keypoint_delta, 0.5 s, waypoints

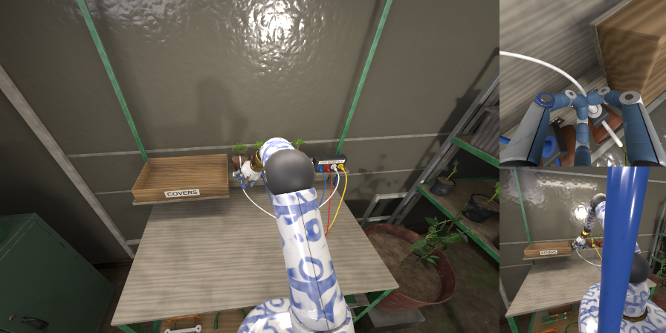R -33 599 663, -39 84 38, -52 -54 66, 0, tips 0 -1 133, 9 9 133, -8 4 132. Base. Camera 795, 0 62 79, 100 0 0

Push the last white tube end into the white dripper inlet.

R501500498536536455466462545t500456509i530515509m473517510 B500500500
